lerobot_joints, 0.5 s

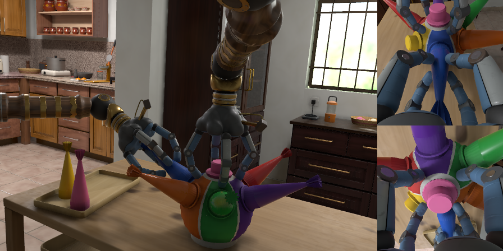R joints 11 66 -99 71 70 -75 -93, 699 58 178, 0 0 -100, -92 38 0, 88, tips 0 -54 179, 54 0 179, 0 54 179, -54 0 179. L joints -67 -20 68 98 76 -60 59, 614 188 169, 48 -74 -47, -46 -67 58, 38, tips 0 28 179, 28 -1 179, 0 -30 178, -29 -1 179. Torso joints 592. Camera 228 -653 466, 46 87 -19, 89 -45 6
{"right_j1.pos": 11.3, "right_j2.pos": 66.5, "right_j3.pos": -98.7, "right_j4.pos": 71.1, "right_j5.pos": 69.6, "right_j6.pos": -74.9, "right_j7.pos": -93.1, "right_grip.pos": 45, "right_thumb_x.pos": 0.0, "right_thumb_y.pos": -54.0, "right_thumb_z.pos": 179.0, "right_index_x.pos": 54.5, "right_index_y.pos": 0.1, "right_index_z.pos": 178.9, "right_middle_x.pos": 0.0, "right_middle_y.pos": 53.9, "right_middle_z.pos": 178.7, "right_ring_x.pos": -54.2, "right_ring_y.pos": 0.1, "right_ring_z.pos": 179.1, "left_j1.pos": -66.8, "left_j2.pos": -20.3, "left_j3.pos": 67.6, "left_j4.pos": 98.0, "left_j5.pos": 76.1, "left_j6.pos": -60.5, "left_j7.pos": 58.5, "left_grip.pos": 20, "left_thumb_x.pos": 0.0, "left_thumb_y.pos": 27.8, "left_thumb_z.pos": 178.6, "left_index_x.pos": 28.0, "left_index_y.pos": -0.7, "left_index_z.pos": 179.3, "left_middle_x.pos": -0.1, "left_middle_y.pos": -30.1, "left_middle_z.pos": 178.3, "left_ring_x.pos": -29.3, "left_ring_y.pos": -0.7, "left_ring_z.pos": 178.6, "t1.pos": 591.7}

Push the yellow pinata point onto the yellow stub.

{"right_j1.pos": 12.4, "right_j2.pos": 68.2, "right_j3.pos": -98.4, "right_j4.pos": 74.1, "right_j5.pos": 70.5, "right_j6.pos": -76.4, "right_j7.pos": -90.3, "right_grip.pos": 45, "right_thumb_x.pos": 0.0, "right_thumb_y.pos": -53.5, "right_thumb_z.pos": 179.3, "right_index_x.pos": 53.5, "right_index_y.pos": -0.4, "right_index_z.pos": 179.3, "right_middle_x.pos": 0.0, "right_middle_y.pos": 53.8, "right_middle_z.pos": 179.2, "right_ring_x.pos": -53.7, "right_ring_y.pos": 0.1, "right_ring_z.pos": 179.2, "left_j1.pos": -61.7, "left_j2.pos": -24.6, "left_j3.pos": 65.9, "left_j4.pos": 102.4, "left_j5.pos": 79.6, "left_j6.pos": -63.0, "left_j7.pos": 59.0, "left_grip.pos": 27, "left_thumb_x.pos": 0.0, "left_thumb_y.pos": 35.8, "left_thumb_z.pos": 178.6, "left_index_x.pos": 36.2, "left_index_y.pos": 0.4, "left_index_z.pos": 179.0, "left_middle_x.pos": -0.1, "left_middle_y.pos": -36.1, "left_middle_z.pos": 178.3, "left_ring_x.pos": -36.3, "left_ring_y.pos": 0.3, "left_ring_z.pos": 178.6, "t1.pos": 591.9}
